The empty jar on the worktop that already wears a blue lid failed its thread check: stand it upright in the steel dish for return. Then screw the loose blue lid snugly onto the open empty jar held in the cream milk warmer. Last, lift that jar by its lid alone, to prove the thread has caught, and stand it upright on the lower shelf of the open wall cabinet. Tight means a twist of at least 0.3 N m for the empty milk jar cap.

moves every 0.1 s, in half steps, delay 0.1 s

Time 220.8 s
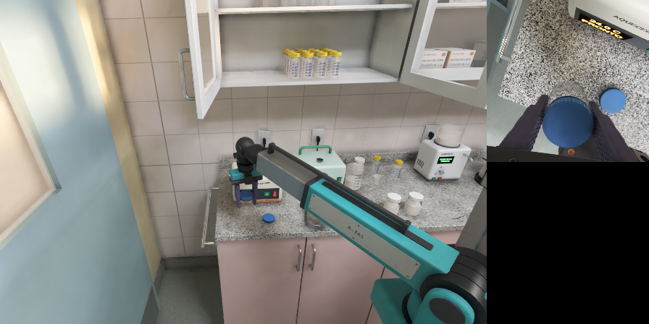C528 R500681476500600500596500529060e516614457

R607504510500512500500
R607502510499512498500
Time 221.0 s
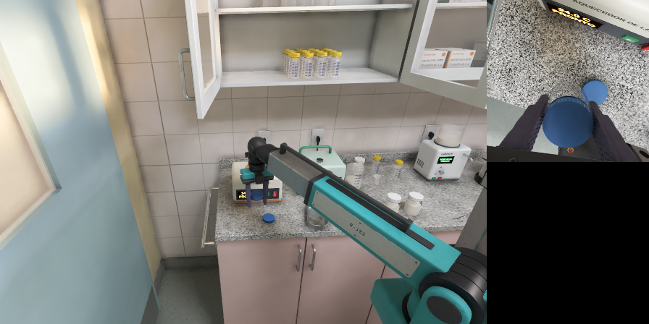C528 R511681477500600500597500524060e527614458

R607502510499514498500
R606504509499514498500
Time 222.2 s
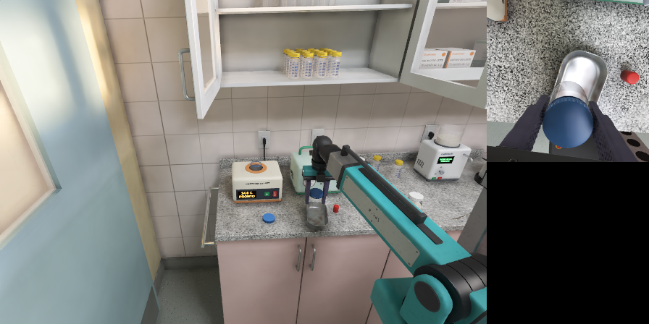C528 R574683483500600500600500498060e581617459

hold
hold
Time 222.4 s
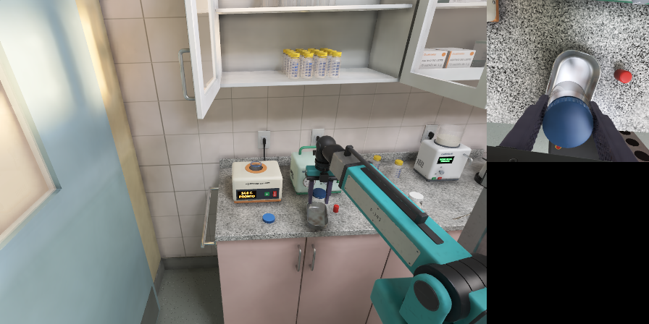C528 R576684483500600500600500498060e583617459

hold
hold
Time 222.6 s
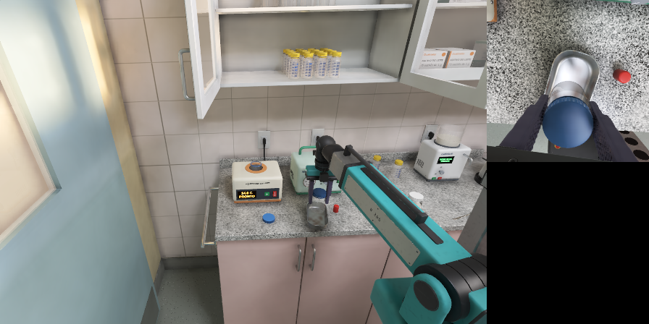C528 R576684483500600500600500497060e583617459

R500506500
R499516498
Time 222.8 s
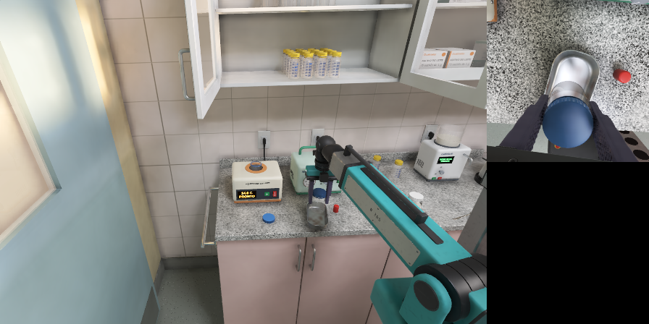C528 R576684483500600500600500497060e583617459

R501530497
R501540497
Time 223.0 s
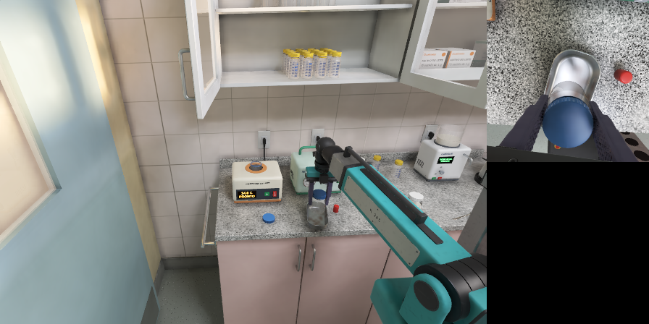C528 R576686483500600500600500498060e583618459

R501540497
R501532497
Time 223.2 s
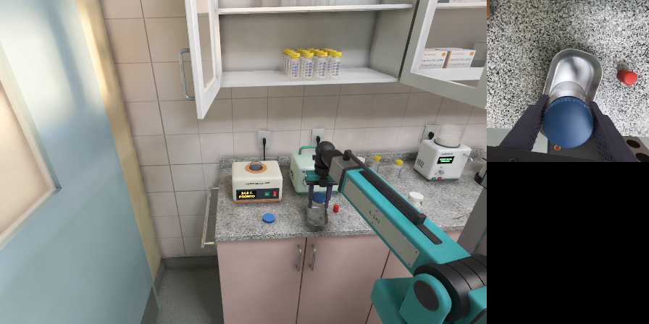C528 R577691483501600500600499497060e583622459

R500524500
R500516500501500502524
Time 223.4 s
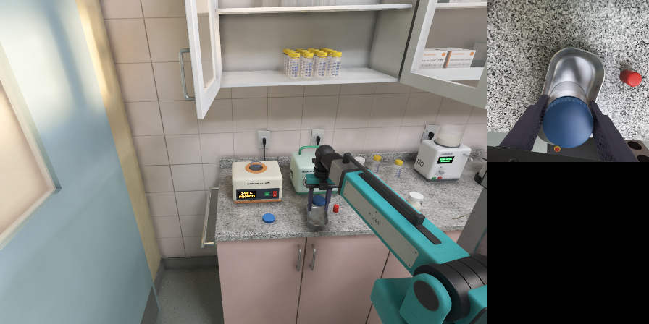C528 R577694482500600500600500497060e583625459

R500508500
hold
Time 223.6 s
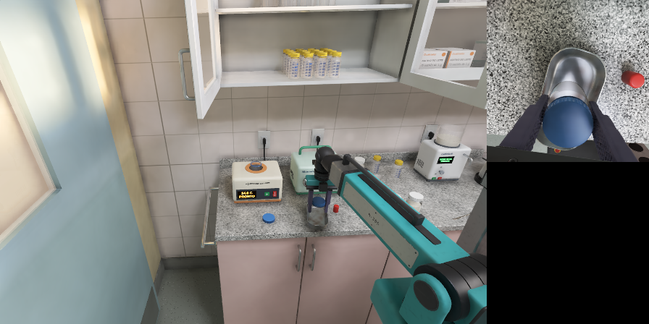C528 R577695483500600500600500497060e583627459

hold
hold
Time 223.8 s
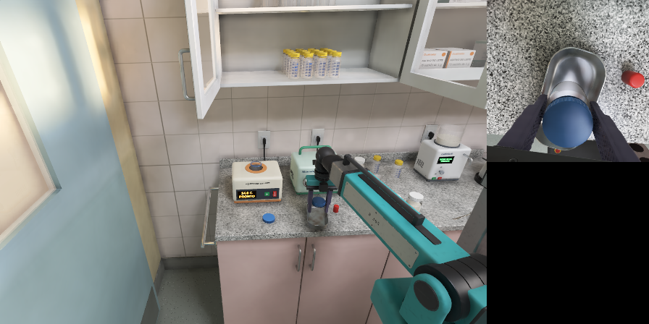C528 R577695482500600500600500497074e583627458

hold
hold
hold
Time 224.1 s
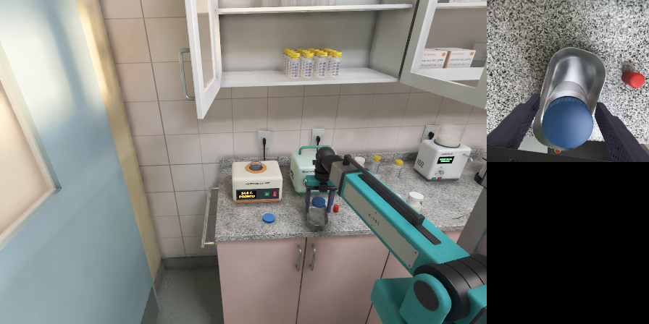C528 R577695482500600500600500497084e583627458

R498488501
R500472500500496500500
R500444500500492500500
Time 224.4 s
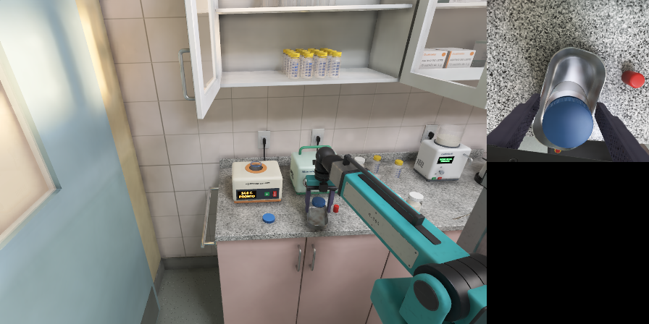C528 R577695483500600500600500497084e583626458

R496422500500488500492
R478416500500484500500
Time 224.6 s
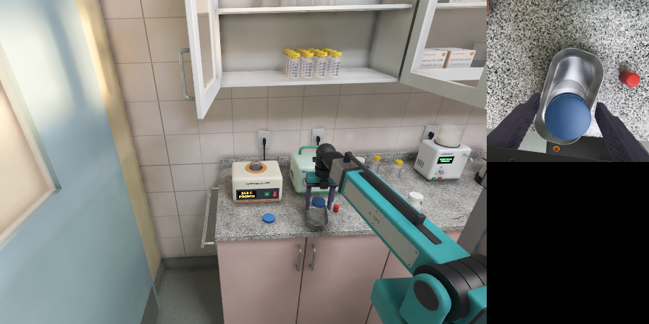C528 R577690482500600500600500500084e583622458

R453426498499482498500
R424456499499482498500
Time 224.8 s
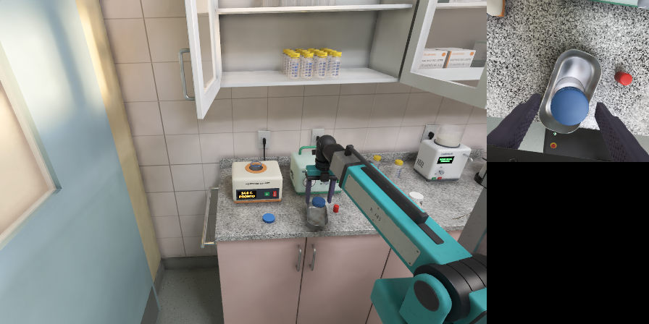C528 R575681482500600500600500506078e582615459

R402486499500482500500
R391502499500484500500
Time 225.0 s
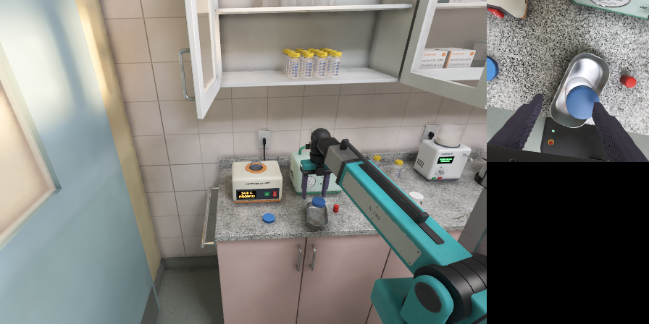C528 R568675482500600500599500512076e575610459

R388504498500484500500
R388506498498484501500
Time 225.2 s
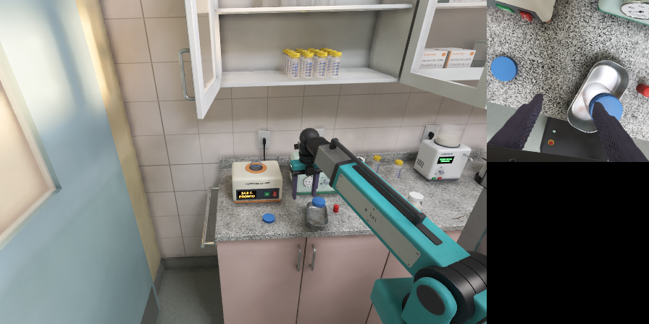C528 R557675482501600500598499518076e566610459

R390510498499484503500
R397524499501486502500
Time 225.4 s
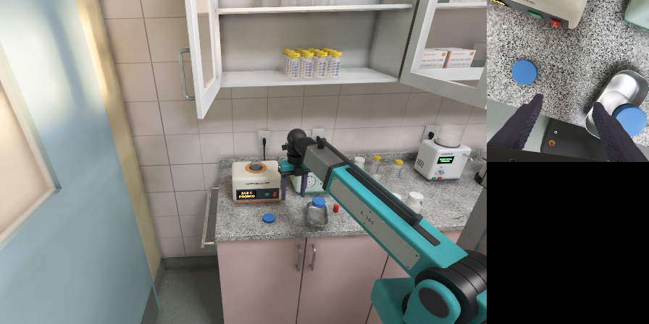C528 R545676482501600500597499524076e555610460

R408544498501488502500
R430564498
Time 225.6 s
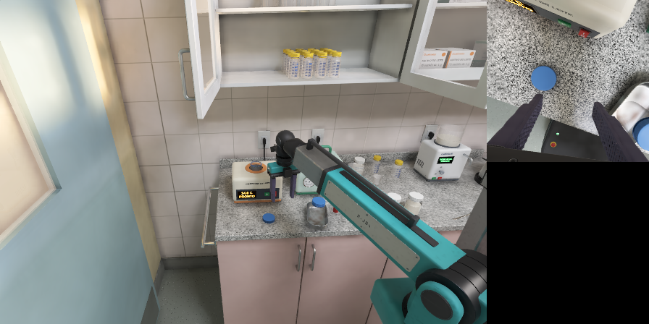C528 R534678482501600500596499529076e546612460

R453574500
R473560500
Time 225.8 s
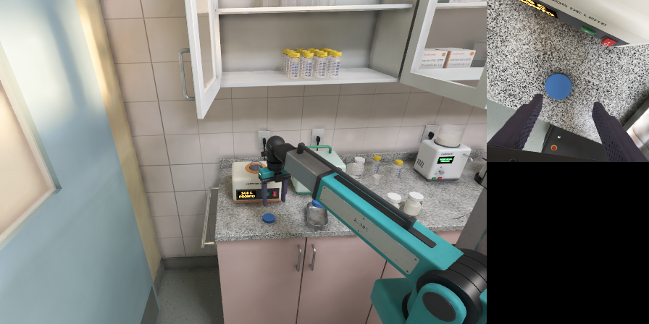C528 R526684481501600500595499532076e539617461

R484538499
R493516499
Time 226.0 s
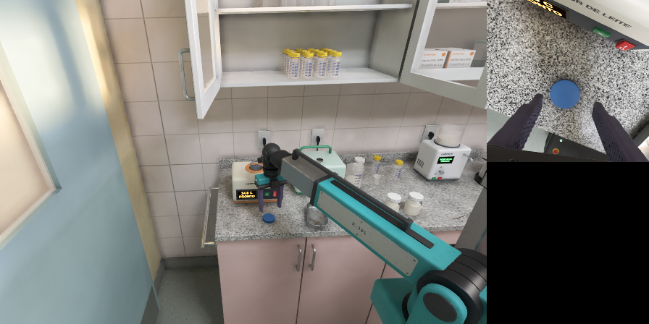C528 R523691481500600500595500532076e537623461

hold
hold
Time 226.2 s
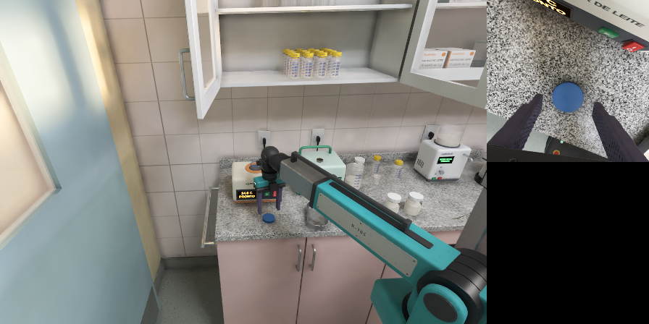C528 R522693481500600500595500532076e536625461

R502512499
R500526500
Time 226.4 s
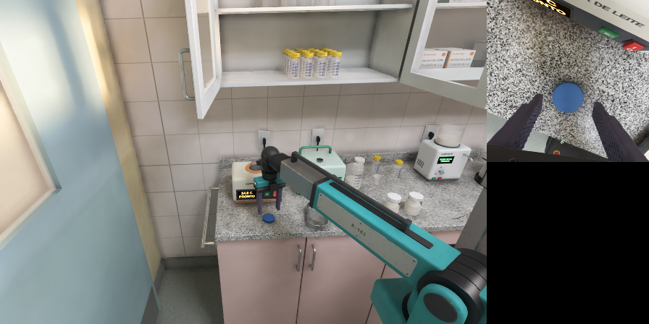C528 R522693481500600500595500532076e536625461

R500540500
R500544500
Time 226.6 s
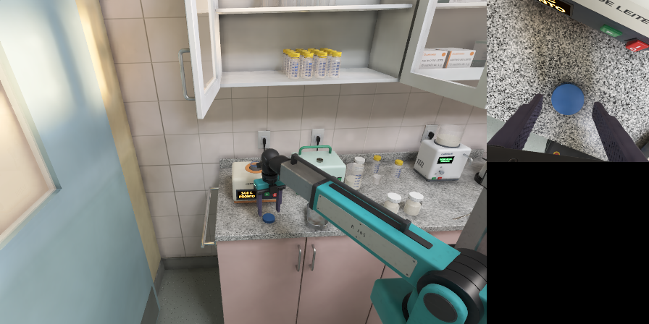C528 R522697481500600500595500532076e536627461

R500542500
R500532500
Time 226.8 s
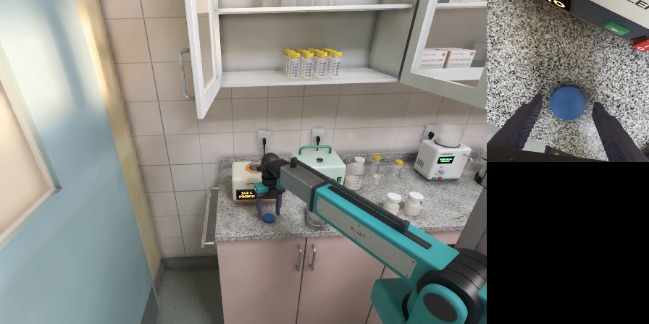C528 R522702481500600500595500532076e536631461

R500518500
hold
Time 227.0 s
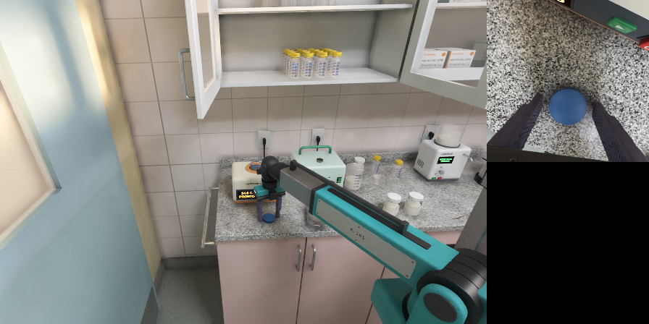C528 R522705481500600500595500532076e536634461

hold
R500498500500498500460
R500500500500498500460
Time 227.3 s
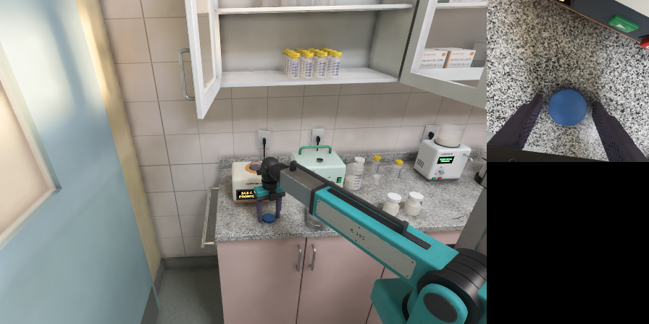C528 R522705481500600500595500532076e536635461

R500500500500500500460
hold
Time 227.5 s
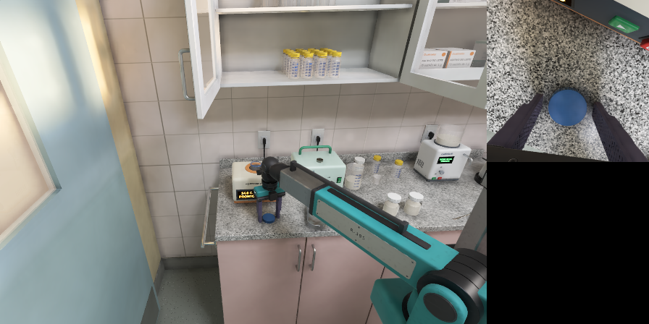C528 R522705481500600500595500532076e536635461

R500500500500500500460
R500500500500500500490
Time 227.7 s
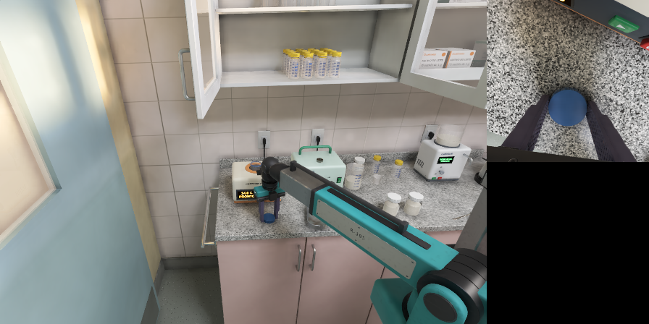C528 R522705481500600500595500532055e536635461

R500500500500500500490
R500500500500500500490
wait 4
R498486501
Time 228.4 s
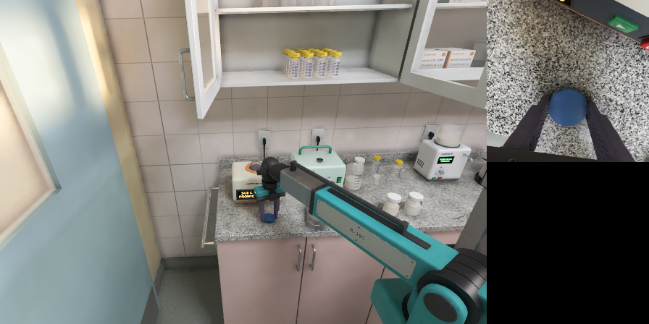C528 R522705481500600500595500532055e536635461

R498468501
R498442501
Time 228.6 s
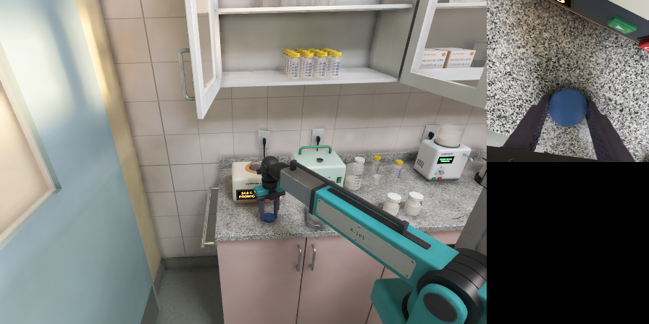C528 R522703481500600500595500532055e536634461

R498418501500502500500
R498398501
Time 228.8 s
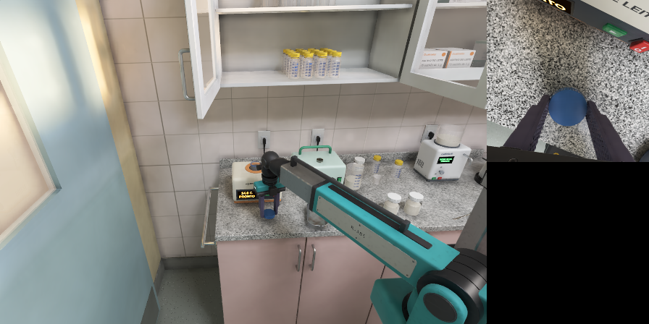C528 R522696481500600500595500532055e536629461

R499390503
R500386504499502498500
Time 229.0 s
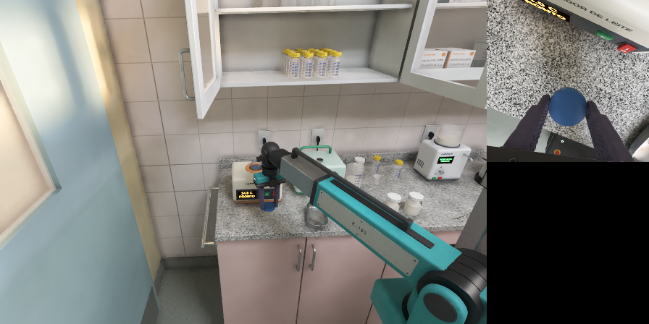C528 R522685482500600500595500531055e536621461

R497388508
R493394523500502500500
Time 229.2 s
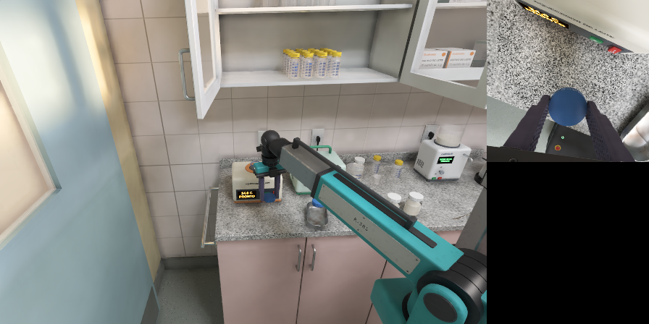C528 R522674482500600500595500531055e536611461

R489404545500502500500
R485428574
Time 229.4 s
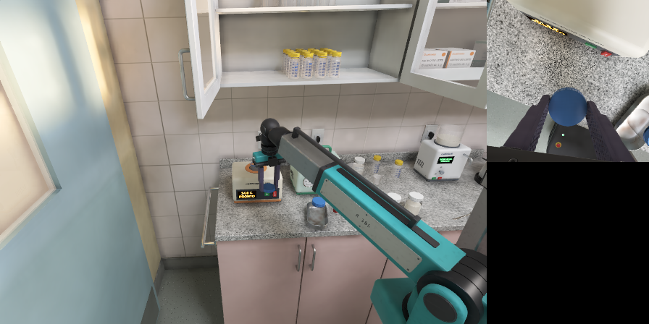C528 R521663485500600500595500530055e535601463

R479454595500502500500
R475478605
